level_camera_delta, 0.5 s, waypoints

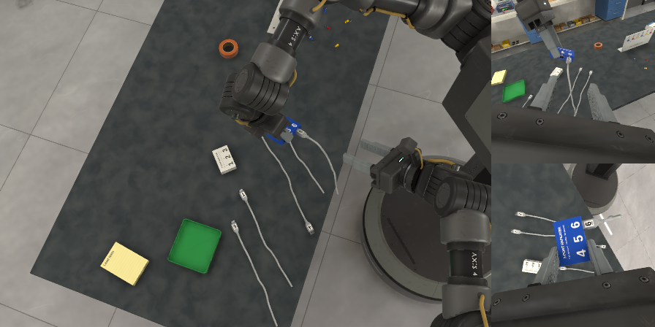R -14 1089 487, 34 94 4, 73 -24 -64, 44. L 153 1044 413, -72 42 55, 69 33 65, 50. Camera 1343, -8 93 35, 100 8 0

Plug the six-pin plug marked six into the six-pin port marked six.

R498500506501495501490 L500500501500500500500
